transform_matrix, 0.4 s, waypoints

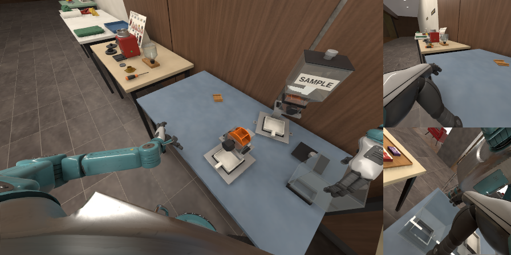R 390 -387 174, 1 0 -100, -85 53 0, 96, tips 15 -23 117, 21 117 117, 4 117 119. L 468 207 59, 54 -39 -75, -64 -77 -5, 96, tips 15 36 106, 21 -130 107, 4 -130 108. Base. Camera 137 21 586, 60 17 -78, 28 -96 0
right matrix: -0.531 -0.847 0.005 0.390 -0.847 0.531 0.000 -0.387 -0.002 -0.005 -1.000 0.174; gripper: 0.096; thumb: 0.015 -0.023 0.117; index: 0.021 0.117 0.117; middle: 0.004 0.117 0.119
left matrix: 0.552 -0.637 0.538 0.468 -0.504 -0.769 -0.394 0.207 0.665 -0.054 -0.745 0.059; gripper: 0.096; thumb: 0.015 0.036 0.106; index: 0.021 -0.130 0.107; middle: 0.004 -0.130 0.108
base: 0.000 0.000 0.000

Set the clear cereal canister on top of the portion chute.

right matrix: -0.531 -0.847 0.006 0.390 -0.847 0.531 0.000 -0.387 -0.003 -0.005 -1.000 0.175; gripper: 0.093; thumb: 0.007 -0.009 0.123; index: 0.021 0.096 0.125; middle: 0.004 0.097 0.124
left thumb: 0.015 0.037 0.106; middle: 0.004 -0.130 0.109
